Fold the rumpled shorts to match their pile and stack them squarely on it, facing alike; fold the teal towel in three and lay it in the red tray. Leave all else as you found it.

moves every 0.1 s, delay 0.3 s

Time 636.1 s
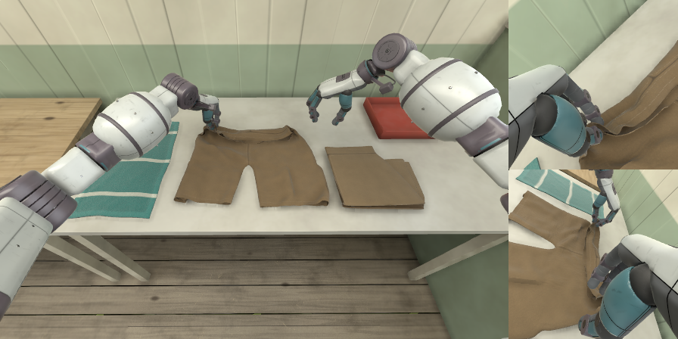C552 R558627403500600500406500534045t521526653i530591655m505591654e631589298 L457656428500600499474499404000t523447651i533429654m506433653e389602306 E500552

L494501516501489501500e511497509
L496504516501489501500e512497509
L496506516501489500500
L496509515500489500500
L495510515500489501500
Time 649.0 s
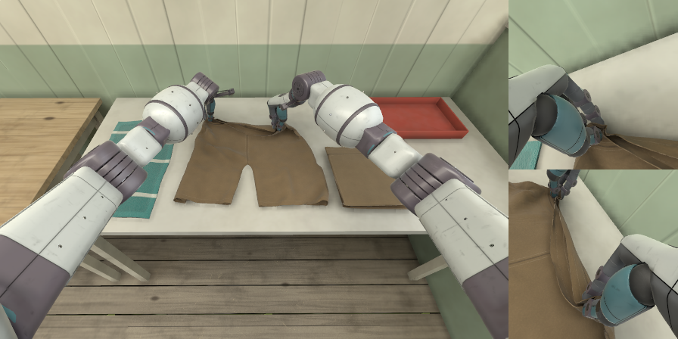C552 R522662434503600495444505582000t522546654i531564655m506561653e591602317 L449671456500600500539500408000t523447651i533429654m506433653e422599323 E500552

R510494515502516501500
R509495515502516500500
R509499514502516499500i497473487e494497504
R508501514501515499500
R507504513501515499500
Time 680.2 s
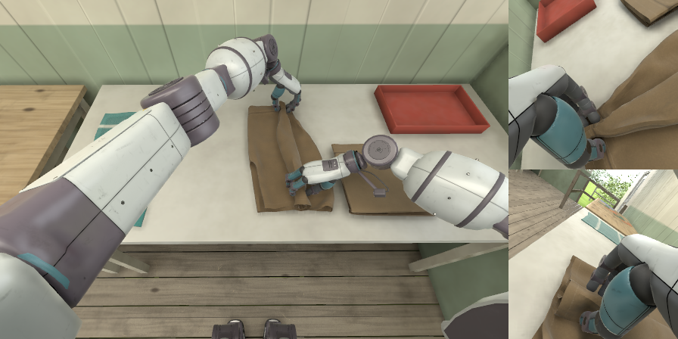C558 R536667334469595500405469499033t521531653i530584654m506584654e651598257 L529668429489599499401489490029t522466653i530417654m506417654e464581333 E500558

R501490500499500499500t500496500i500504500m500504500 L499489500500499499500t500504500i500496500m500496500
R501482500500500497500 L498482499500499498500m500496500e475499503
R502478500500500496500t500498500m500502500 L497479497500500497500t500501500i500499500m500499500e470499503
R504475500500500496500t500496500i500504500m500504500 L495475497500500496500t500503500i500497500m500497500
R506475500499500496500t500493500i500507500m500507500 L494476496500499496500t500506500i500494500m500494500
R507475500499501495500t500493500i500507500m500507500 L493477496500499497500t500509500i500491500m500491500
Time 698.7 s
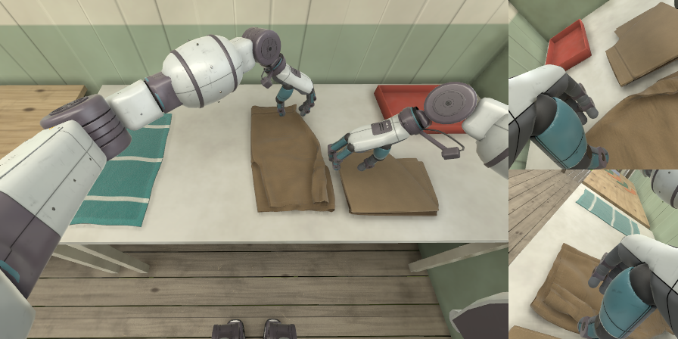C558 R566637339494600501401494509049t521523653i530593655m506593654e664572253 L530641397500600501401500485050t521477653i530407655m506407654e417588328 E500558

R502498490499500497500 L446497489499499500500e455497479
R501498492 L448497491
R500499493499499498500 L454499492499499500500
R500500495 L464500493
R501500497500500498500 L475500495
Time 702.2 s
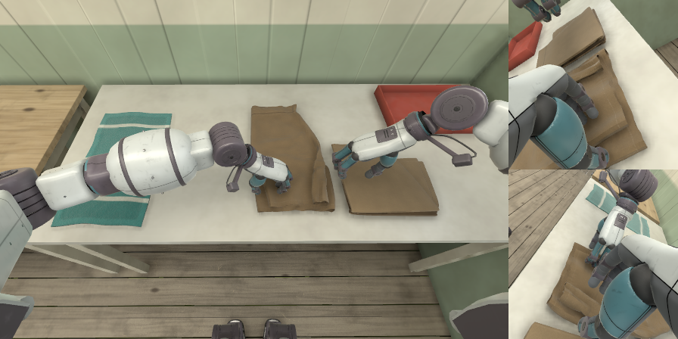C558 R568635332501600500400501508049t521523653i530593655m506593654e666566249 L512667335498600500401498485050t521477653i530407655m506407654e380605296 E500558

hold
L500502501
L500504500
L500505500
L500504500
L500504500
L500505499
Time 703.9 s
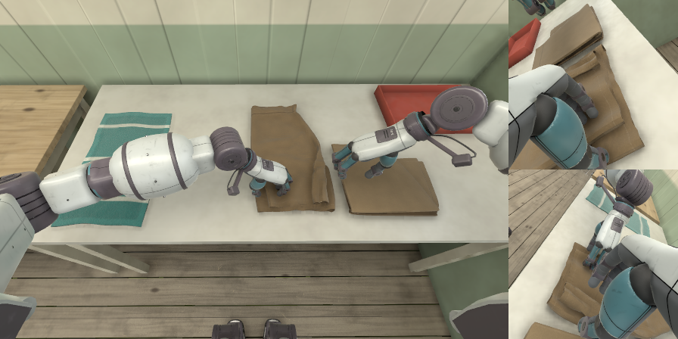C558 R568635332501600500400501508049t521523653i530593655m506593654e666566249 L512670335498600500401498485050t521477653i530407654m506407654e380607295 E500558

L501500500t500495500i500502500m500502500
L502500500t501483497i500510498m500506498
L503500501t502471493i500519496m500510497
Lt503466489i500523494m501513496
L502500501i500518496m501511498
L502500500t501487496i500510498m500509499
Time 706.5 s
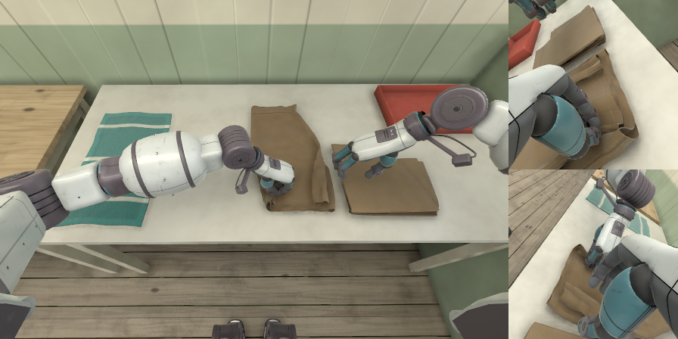C558 R568635332501600500400501508049t521523653i530593655m506593654e666566249 L517669336498600500401498485000t522446650i529428654m506434652e385608297 E500558

Li496522491
hold
hold
Lt503474488i497523490m501507497
L500499500
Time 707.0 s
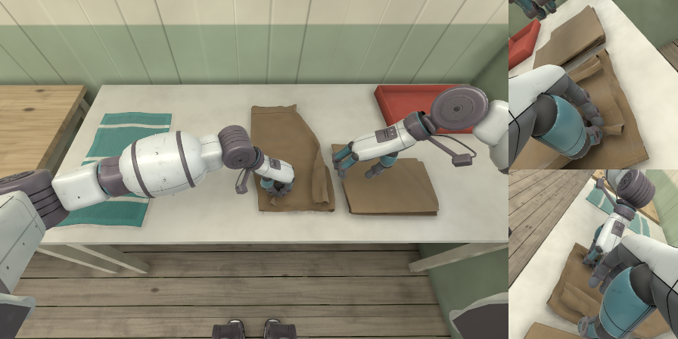C558 R568635332501600500400501508049t521523653i530593655m506593654e666566249 L517669336498600500401498485000t523446650i532429654m506434652e384608297 E500558

L500497500
L500493500
L499489500
L498487500i502524490
L498488500
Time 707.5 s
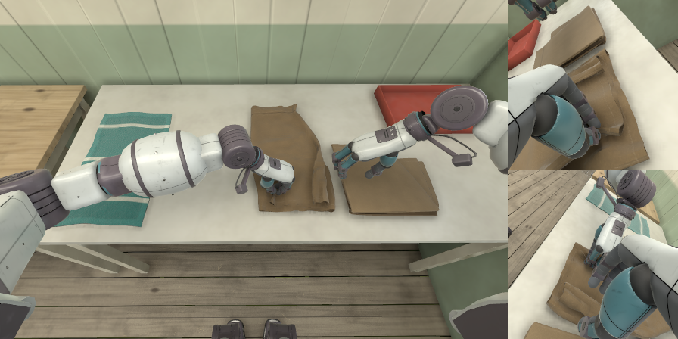C558 R568635332501600500400501508049t521523653i530593655m506593654e666566249 L517669336498600500401498485000t520446650i527429654m506435652e384608297 E500558

L497490499
L494494498t505473487m500508496
L490498498
L486500497
L484500497
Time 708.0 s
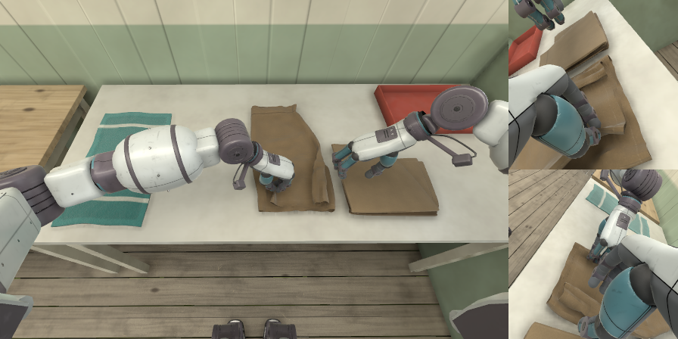C558 R568635332501600500400501508049t521523653i530593655m506593654e666566249 L515663336498600500401498485000t521446650i527429655m506434653e383606298 E500558

L485500496
L488501497500501499500
L492504498500502496500
L495508498501502492500
L496511498501502491500
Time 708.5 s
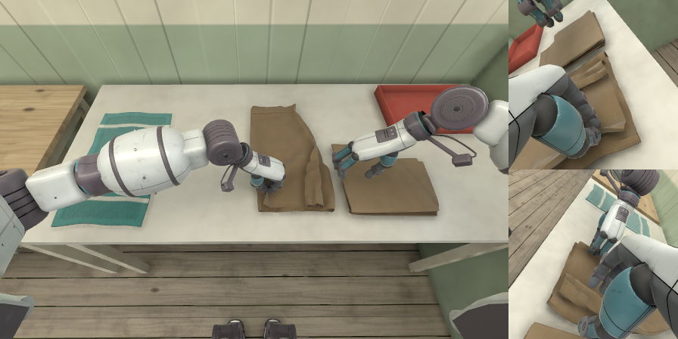C558 R568635332501600500400501508049t521523653i530593655m506593654e666566249 L508663334498600500401498485000t521446650i527429655m505434652e377604295 E500558

L497512499501502492500
L498509500501502494500
L499507500500501496500
L500503500
hold
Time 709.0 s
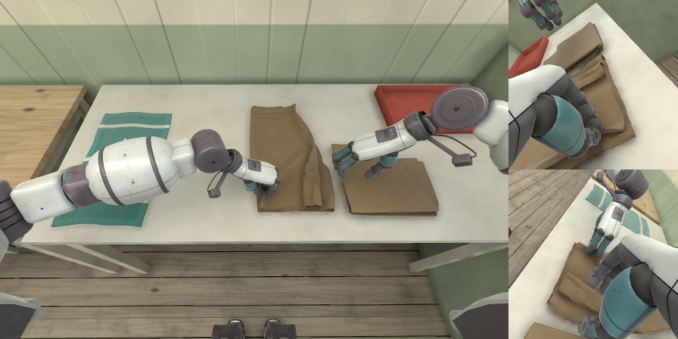C558 R568635332501600500400501508049t521523653i530593655m506593654e666566249 L507667333511599501401511489000t521446650i527429655m505434652e372604288 E500558

hold
R497500501500502500500t500499500i500501500m500501500
R494500503500505500500t500495500i500504500m500504500 L500500500501500499500
R490500505500508500500t500492500i500508500m500508500 L500500500501500497500
R487501506500510500500t500490500i500510500m500510500 L499500500500500496500
R485501507500513500500t500489500i500511500m500511500 L499500500500500496500
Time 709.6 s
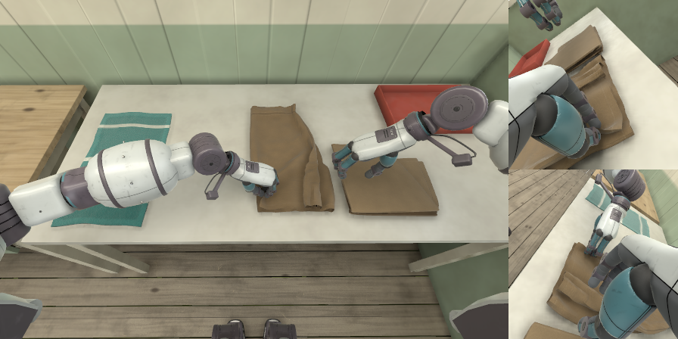C558 R568635332501600500400501509050t521523653i530593655m506593654e666567249 L507668333513599501401513489000t521446650i527429655m505434652e371605287 E500558

R484502508501515500500t500488500i500511500m500511500 L499500500500500496500
R483502509501516501500t500488500i500511500m500511500 L499500500501500496500
R483503508501515501500t500491500i500508500m500508500 L499500499501500495500
R484504508501515500500m500505500 L499500499501500495500
R484505507501515500500 L499500499500500496500
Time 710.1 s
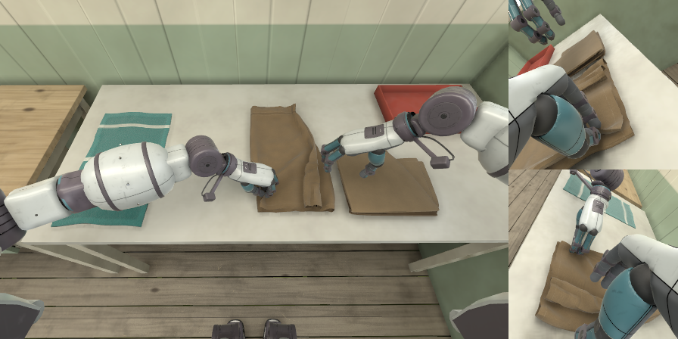C558 R561636335501600499404501529078t521509653i530608655m506607654e665570251 L507668333519598502402519489000t520446650i527429655m505435652e369605284 E500558

R484505507500516500500 L499500500500500496500
R485506507500516500500 L499500500500500495500
R486507507501515500500 L499500500501500495500
R486507506501515500500 L499500500501500495500e496498496
R487507506501515500500 L499500500500500495500
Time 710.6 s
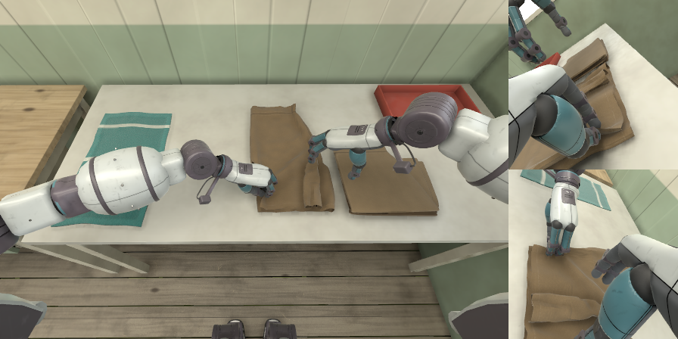C558 R553638339500600499416501554095t521500653i530615655m506616654e662576254 L507668333527596503404527490000t520446650i527429655m505435652e367605281 E500558

R487508506501516500500 L499501500500500496500
R487509505501516500500 L500501499500500496500
R488509505500515500500 L500500499501499495500
R488510505500515500500 L499500500501499495500
R489511505501515500500 L499501500501500495500
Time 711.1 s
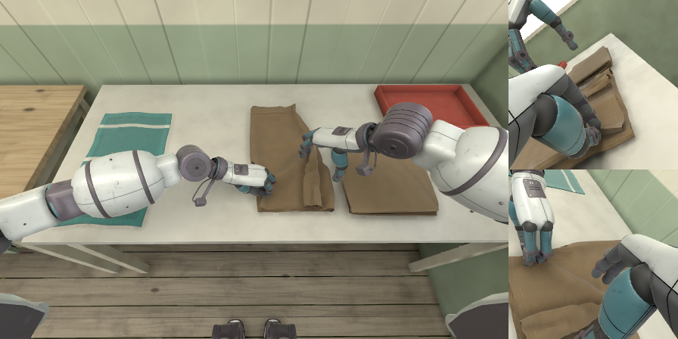C558 R545642343500600500435500576095t521500653i530615655m506616654e656587257 L506668333535594504407535490000t520446650i527429655m505435652e365605279 E500558

R489511504501515499500 L499501500500500495500
R490512504500515499500 L499500499500500496500
R490512504500515499500e482524506 L499500500501500496500
R491513503500514500500 L500500500501500496500
R491516503500512500500
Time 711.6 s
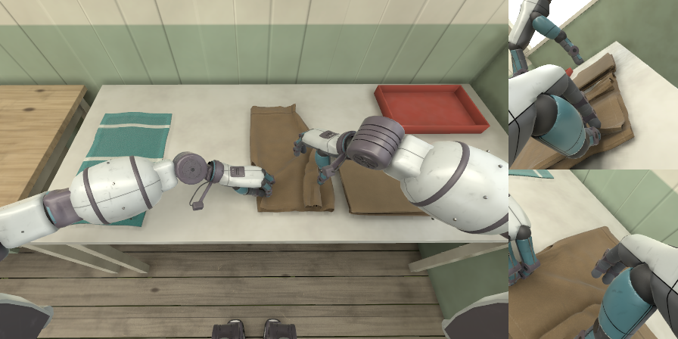C558 R540647345500600500458500591095t521500653i530615655m506616654e648600260 L506668333543590505410543490000t520446651i527429655m505435652e364607275 E500558

R491520503501509499500
R492525503501508499500
R493527503500508499500 L500501500
R494527502500508500500
R495524502500507500500
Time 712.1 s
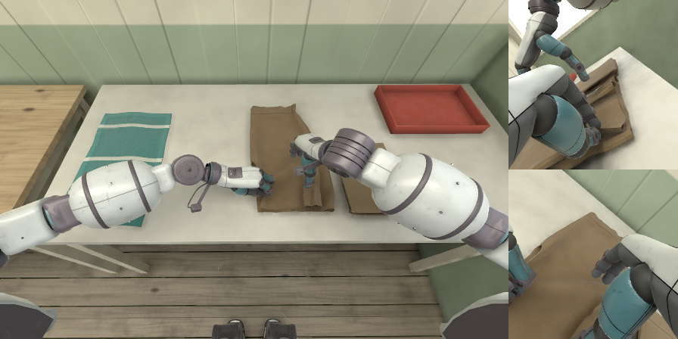C558 R535654347500600500480500598095t521500653i530615655m506616654e639612261 L506668333547588506412547490000t520446651i527429655m505435652e364609272 E500558

R496520501500505500500
R497513501501503500500
R499507500
hold
hold
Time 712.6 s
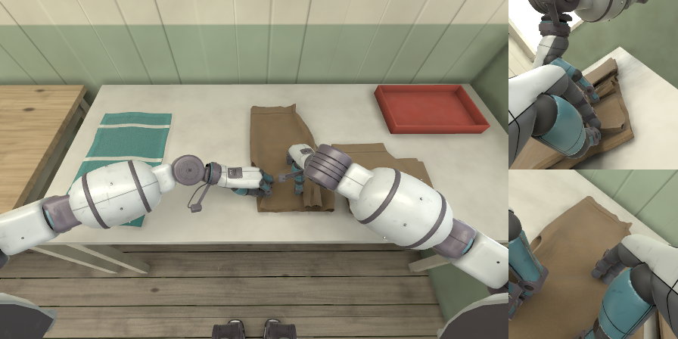C558 R532667348500600499493501600095t521500653i530615655m506616654e631621259 L506668333547588506412547490000t520446651i527429655m505435652e364609272 E500558

hold
hold
R503501500e504496501
R507501499
R510501499
R509500499
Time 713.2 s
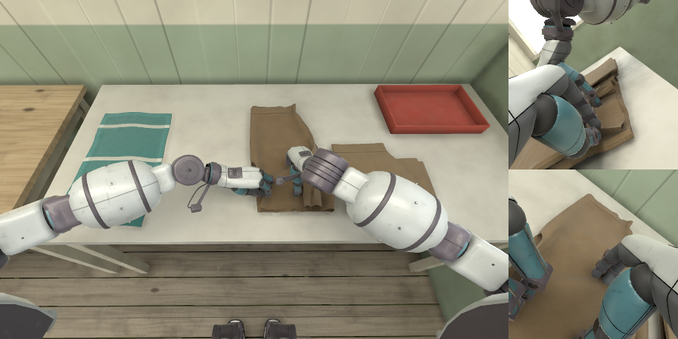C558 R531669348500600500494500600095t521500653i530615655m506616654e630622258 L506668333547588506412547490000t520446651i527429655m505435652e364609272 E500558

R509500500
R509500500
R509500500
R509500500
R509500500
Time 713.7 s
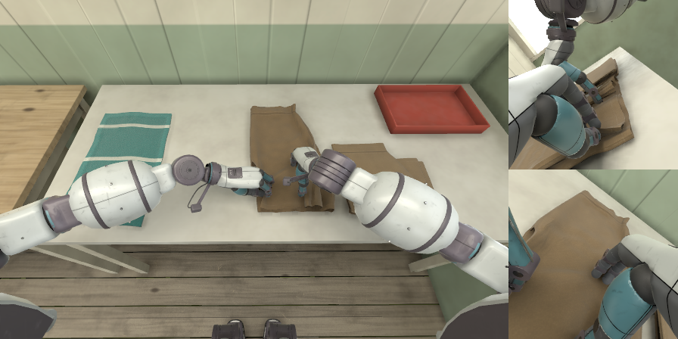C558 R536669348500600500494500600095t521500653i530615655m506616654e634619257 L506668333547588506412547490000t520446651i527429655m505435652e364609272 E500558

R509500500
R509500500
R509500500
R509500500
R510500500
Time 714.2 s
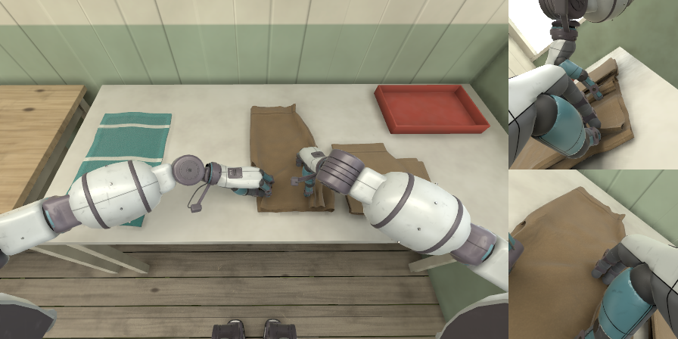C558 R541669348500600500494500600095t521500653i530615655m506616654e637616255 L506668333547588506412547490000t520446651i527429655m505435652e364609272 E500558

R510500500
R509500499
hold
R502500500
hold
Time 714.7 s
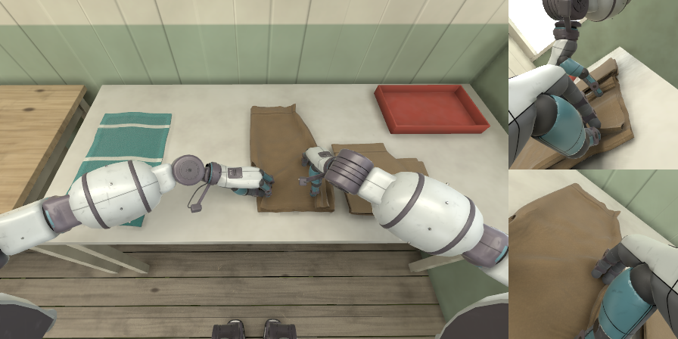C558 R546669348500600500494500600095t521500653i530615655m506616654e641613253 L506668333547588506412547490000t520446651i527429655m505435652e364609272 E500558

hold
R504500500
R507501500
R509501500500499500500
R509501500
R509500500499498500500
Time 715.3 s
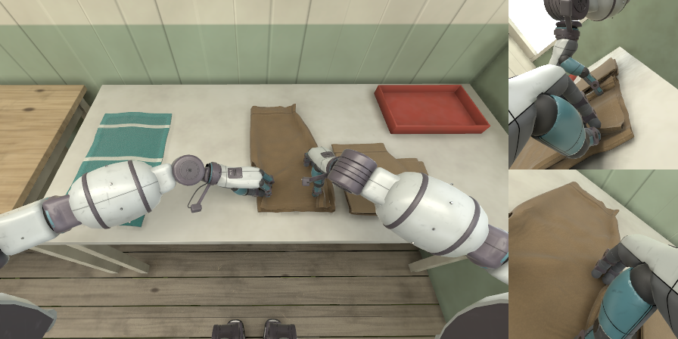C558 R548669348500600500494500600095t521500653i530615655m506616654e642612252 L506668333547588506412547490000t520446651i527429655m505435652e364609272 E500558

R509500500
R509500500500499499500e508490499
R508500499500499500500
R508499500500498500500
R509500500
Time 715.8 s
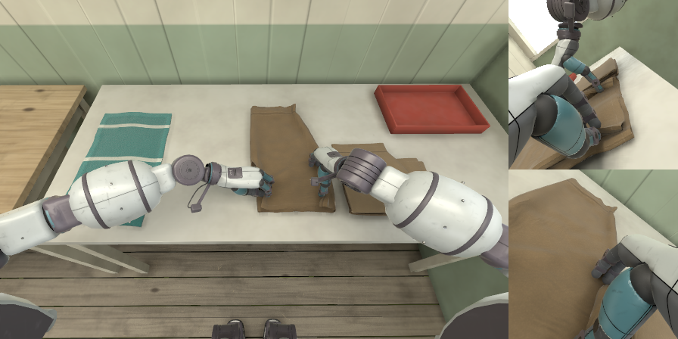C558 R552669348500600500491500600095t521500653i530615655m506616654e645608250 L506668333547588506412547490000t520446651i527429655m505435652e364609272 E500558

R509500500500498500500
R509500499500498500500
R509500500500498500500
R509501500500498500500
R509500500500498500500
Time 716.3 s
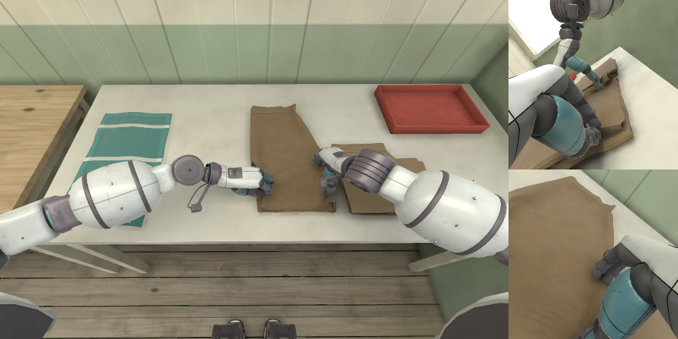C558 R557669348500600500488500599095t521500653i530615655m506616654e649604249 L506668333547588506412547490000t520446651i527429655m505435652e364609272 E500558

R509500499500498500500
R509500500500497500500
R509501499
R506500500500499500500
hold
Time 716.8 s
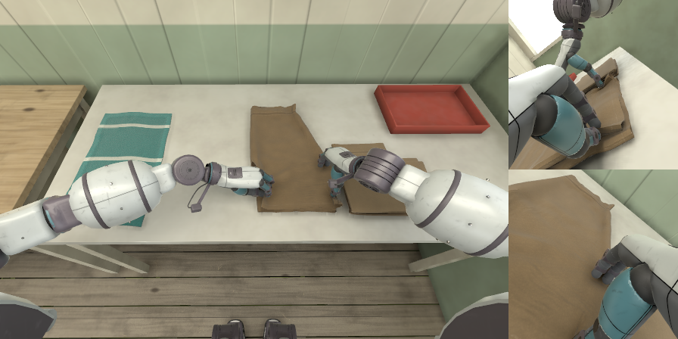C558 R561669348500600500484500599095t521500653i530615655m506616654e652599248 L506668333547588506412547490000t520446651i527429655m505435652e364609272 E500558

hold
hold
R499495500
R499489500
R500481500
R500476499500499500500t500503500i500499500m500498500
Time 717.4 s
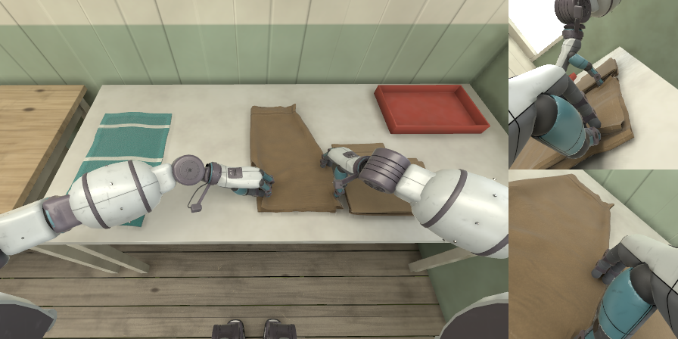C558 R563669348501600500483500599095t521500653i530615655m506616654e654597247 L506668333547588506412547490000t520446651i527429655m505435652e364609272 E500558

R499474500500497500500t500507500i500496500m500495500
R500476500500494500500t500510500i500492500m500491500
R500478501500490500500t500511500i500490500m500490500
R501479503500486500500t500511500i500489500m500489500
R501480504499485501500t500504500i500491500m500495500
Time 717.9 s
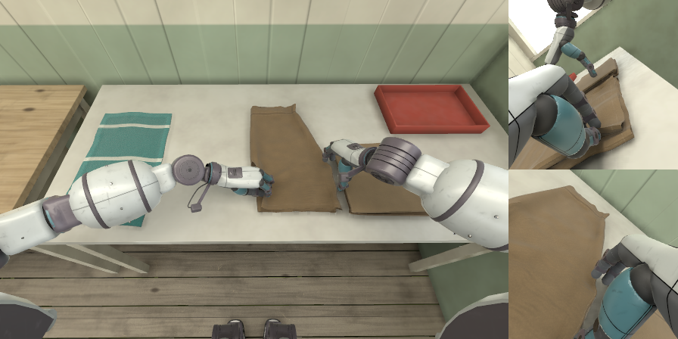C558 R563659348501600500480500598088t521505653i530613655m506612654e656593248 L506668333547588506412547490000t520446651i527429655m505435652e364609272 E500558

R502481506499485501500t500504500i500496500m500495500
R502482507500484501500t500498500i500500499m500499500
R502483508500484500500t500506500i500496500m500497500
R502484509499484500500t500501500i500498500m500499500
R502486510499485501500t500502500
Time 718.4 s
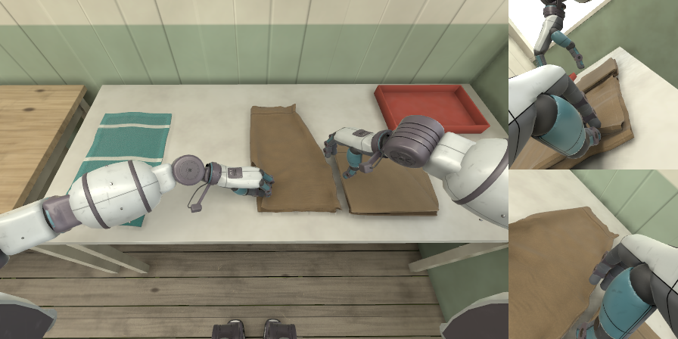C558 R563648349500600500456500590065t521515653i530600655m506601654e660583250 L506668333547588506412547490000t520446651i527429655m505435652e364609272 E500558

R503487512500485501500m500499500
R504487512500485500500
R504488513500484500500
R504490515499484500500e497497515
R504493516499484501500
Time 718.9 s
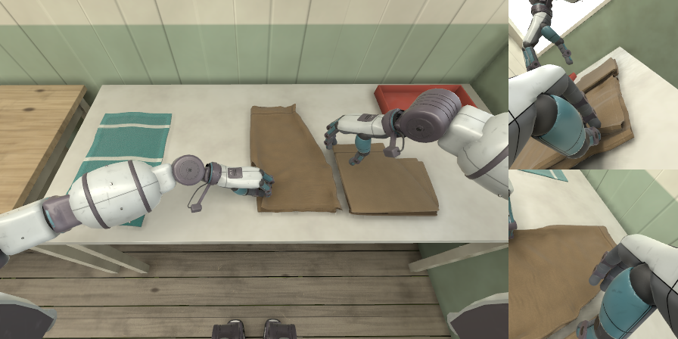C558 R564640355500600500433500574061t521517653i530598655m506599654e662577254 L506668333547588506412547490000t520446651i527429655m505435652e364609272 E500558

R504494517500485501500
R504496516500486500500
R504496514500488500500
R503498511500491500500
R502499508500494500500
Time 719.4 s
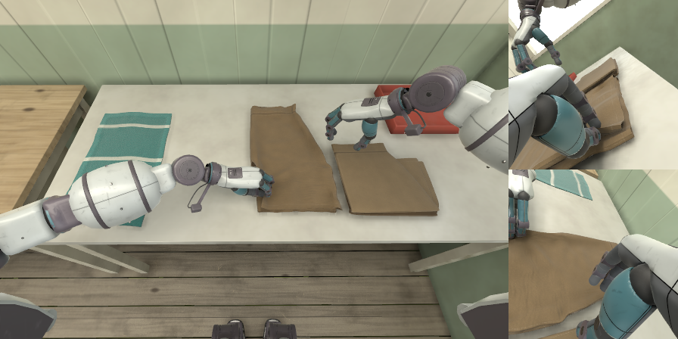C558 R566636362500600500415500553061t521517653i530598655m506598654e659577261 L506668333547588506412547490000t520446651i527429655m505435652e364609272 E500558

R501500505
R501500502500499500500
hold
hold
L500500500499501505500
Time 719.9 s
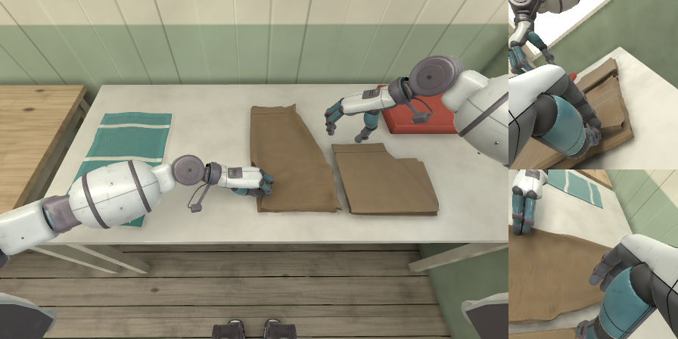C558 R568635367499600500409500542061t521517653i530598655m506598654e656579267 L506668333547588506412547490000t520446651i527429655m505435652e364609272 E500558

L499499500498501509500t504482492i502517493m501503498
L499498501498500512500t502499500i502505498m501496501
L499500500498500512500t501508502i502501500m500495502
L499500500499500512500t500513503i500496500m500492502e504489518
L498500500499500512500t500518502i500491500m500489501
L498500501499500512500t500515501i500488500m500489500
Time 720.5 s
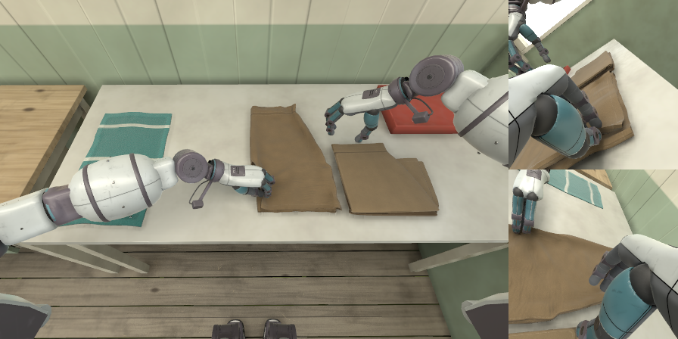C558 R568635367499600500409499542061t521517653i530598655m506598654e656579267 L506668333537593504408537490000t522447651i530429655m506433653e364605278 E500558

L498501500499500511500t500508500
L497501500499500510500i500496500
L496500501499500509500
L495500500499500506500
L494500500499500504500
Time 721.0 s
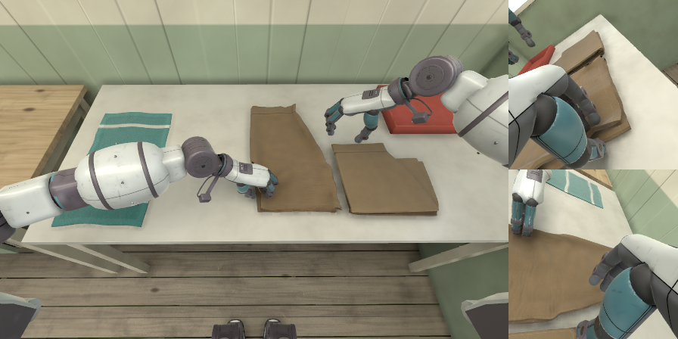C558 R567636367499600500409500542061t521517653i530598655m506598654e656579267 L504669333517598502402517489027t522466653i530419654m506419654e367602286 E500558

L493500500500500503500
L493499500500501503500
L492500500
L491500500499500502500
L490501500499500503500
